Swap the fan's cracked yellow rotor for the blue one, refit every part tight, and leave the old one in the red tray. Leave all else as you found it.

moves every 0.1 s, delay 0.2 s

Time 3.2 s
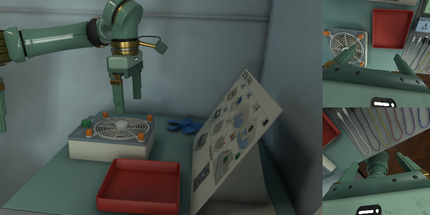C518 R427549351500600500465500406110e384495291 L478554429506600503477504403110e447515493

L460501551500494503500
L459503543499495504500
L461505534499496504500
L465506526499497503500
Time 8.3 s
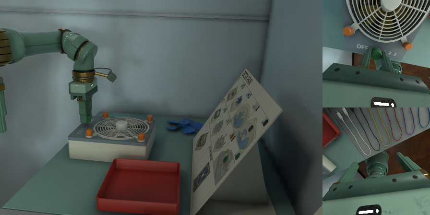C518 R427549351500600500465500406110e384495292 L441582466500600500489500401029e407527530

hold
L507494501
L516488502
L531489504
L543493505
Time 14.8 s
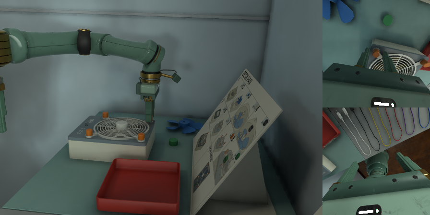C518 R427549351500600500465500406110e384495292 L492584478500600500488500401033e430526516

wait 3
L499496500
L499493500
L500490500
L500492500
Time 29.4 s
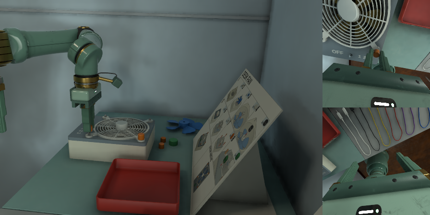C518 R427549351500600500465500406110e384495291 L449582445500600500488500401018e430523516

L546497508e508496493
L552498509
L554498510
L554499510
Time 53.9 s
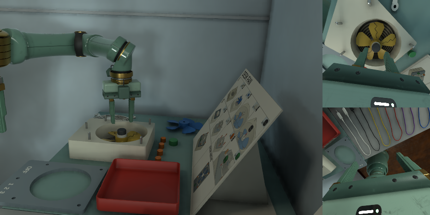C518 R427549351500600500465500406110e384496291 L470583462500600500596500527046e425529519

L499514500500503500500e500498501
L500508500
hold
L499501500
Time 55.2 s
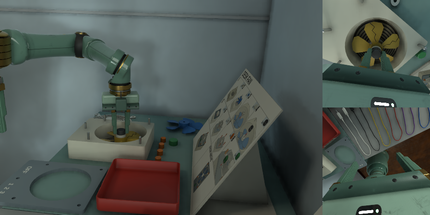C518 R427549351500600500465500406110e384496291 L470591462500600500598500520026e425529519

L499499499500444500500
L500499499499443500500
L500499499499444500500
L500499499500444500500
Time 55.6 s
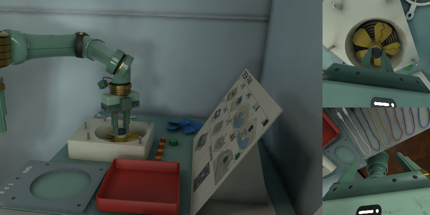C518 R427549351500600500465500406110e384496291 L470590462500600500567500574026e426529519

L500499498500443500500
L501499498499443500500
L501499499499444499500
L501499499500444499500
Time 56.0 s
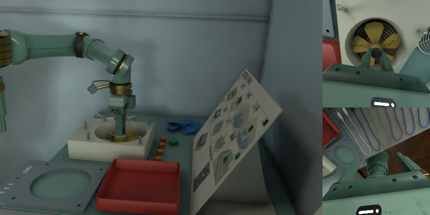C518 R427549351500600500465500406110e384496291 L470590462500600500490500600026e426529519

L501499499500444500500e501496499
L502499499500443499500
L502499499500444499500
L502499500500444499500
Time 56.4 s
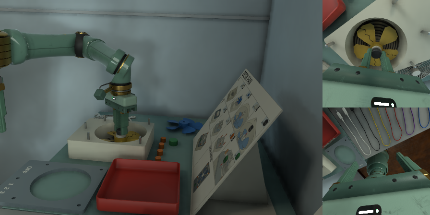C518 R427549351500600500465500406110e384495291 L470590462499600500420499560026e426528519

L502499500500444499500
L502499500500444499500
L502499500500444499500
L502499500500443499500
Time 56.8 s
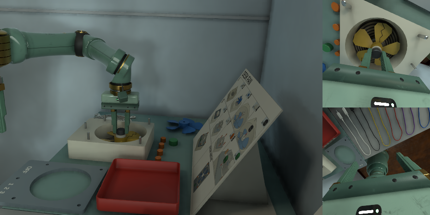C518 R427549351500600500465500406110e384496291 L470590462499600500402499482026e426528519

L502499501500443499500e500494501
L501499501500444499500
L501499501501444499500
L501499501501444499500
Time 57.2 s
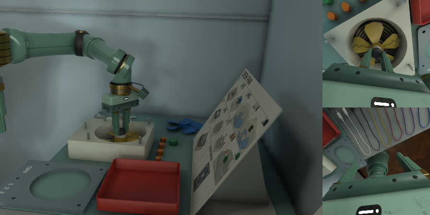C518 R427549351500600500465500406110e384496291 L470590462499600500447499415026e426526519

L501499501501444499500
L500499501501444500500
L500499501501443500500
L500499501501443500500
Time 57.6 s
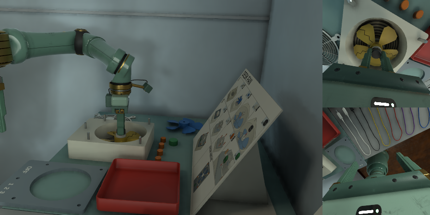C518 R427549351500600500465500406110e384496291 L470590462500600499536500407026e426526519

L499499501501444500500
L499499500501447500500
L499500500500466500500
L499500500500488500500
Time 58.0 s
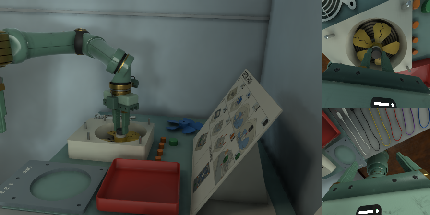C518 R427549351500600500465500406110e384496291 L470590462500600500589500454026e426526519

hold
hold
L499500500500500500512
hold
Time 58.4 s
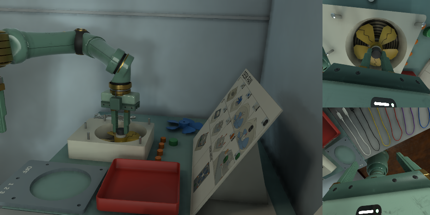C518 R427549351500600500465500406110e384496291 L470590462500600500596500473026e426526519

hold
L500499500
L500499500500513500500
L500499501500537500500
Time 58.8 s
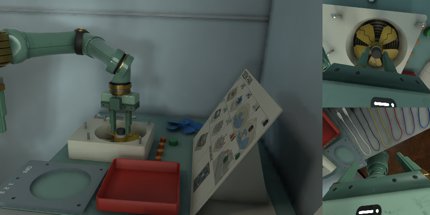C518 R427549351500600500465500406110e384496291 L470590462500600500596500473038e426526519

L500499501500554500500e500498500
L500499501500559500500
L501499500500560500500
L500500500500560500500
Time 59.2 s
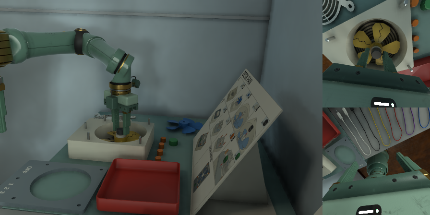C518 R427549351500600500465500406110e384496291 L470590462500600500558500419038e426526519

L500500500500559500500
L500500500500560500500
L500499499500560500500
L500499499500560500500
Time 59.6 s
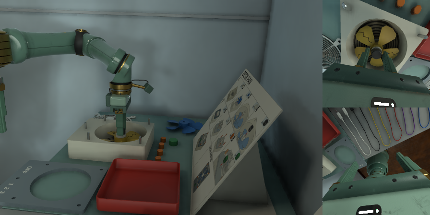C518 R427549351500600500465500406110e384496291 L470590462500600500474500403038e426527519

L500500499500559500500
L500500500500559500500e501499499
L500499500500560499500
L499499499500560499500
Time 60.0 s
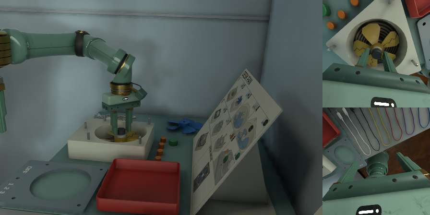C518 R427549351500600500465500406110e384496291 L470590462499600500409499458038e426527519

L499500499500559500500
L499500500500560500500
L499499500500560500500
L499499500500560500500
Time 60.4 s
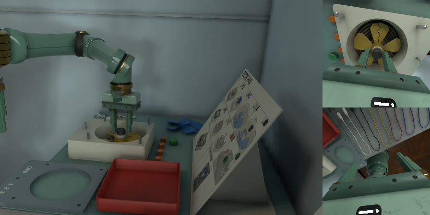C518 R427549351500600500465500406110e384496291 L470590461499600500410500544038e426528519

L499500500500559500500
L499500500500559499500e499498501
L499499500500560499500
L499498500500560500500
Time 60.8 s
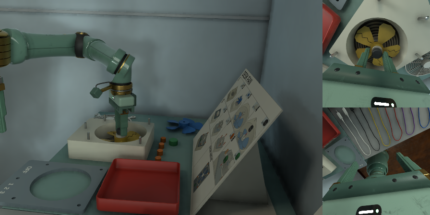C518 R427549351500600500465500406110e384496291 L470590461500600500476500597038e426528519

L498500501500560500500
L499500501500559500500
L499500501500560500500
L500499500500560500500
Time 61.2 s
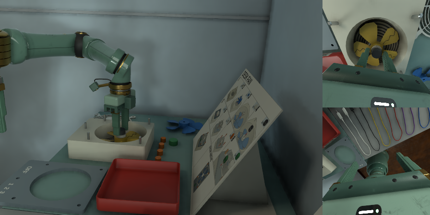C518 R427549351500600500465500406110e384496291 L470590462500600500560500580038e425529519

L500499501500546500462
L499499501500523500500
L499499500500506500500
hold
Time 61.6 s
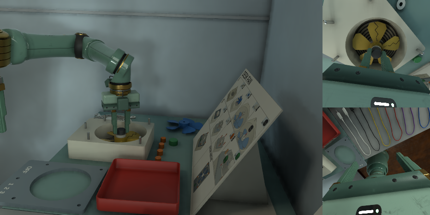C518 R427549351500600500465500406110e384496291 L470590462500600500596500528026e425530519

L499499500500487500500
L499499500500463500500
L499499500500446500500e501495500
L499499499500441500500
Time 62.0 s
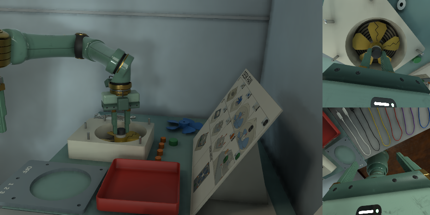C518 R427549351500600500465500406110e384496291 L470590462500600500587500550026e425530519

L500499499500440500500
L500499499500440500500
L500499499500440500500
L500499499500440500500
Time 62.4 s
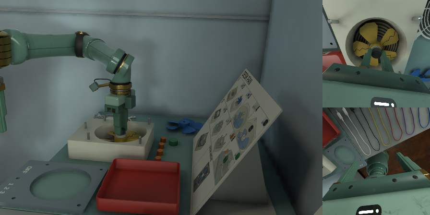C518 R427549351500600500465500406110e384496291 L470590462500600500517500599026e426528519

L500499499500440499500
L501499499500440499500
L501499499500440500500
L501499499500440500500e501497499
